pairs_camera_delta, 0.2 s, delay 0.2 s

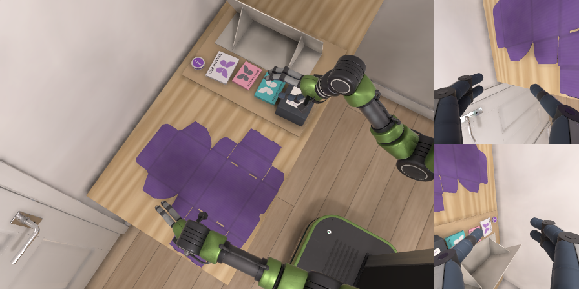R 179 -175 1083, -77 -18 61, -47 -50 -73, 80, tips 0 -49 146, 12 48 147, -12 48 147. L -154 230 1159, -55 -29 79, 39 74 55, 79, tips 0 49 146, 12 -47 147, -12 -47 147. Base. Camera 2144, 0 -33 -94

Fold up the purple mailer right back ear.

R: position x=+1 y=+0 z=+0 rotation rx=-0.1 ry=-0.1 rz=+0.0 grip=+1 thumb thumb_x=+0 thumb_y=+0 thumb_z=+0 index index_x=+0 index_y=+1 index_z=+0 middle middle_x=+0 middle_y=+1 middle_z=+0 | L: position x=+1 y=-1 z=+0 grip=+1 thumb thumb_x=+0 thumb_y=+1 thumb_z=+0 index index_x=+0 index_y=+0 index_z=+0 middle middle_x=+0 middle_y=+0 middle_z=+0 | base forward=-4 left=+51 turn_left=-0.6
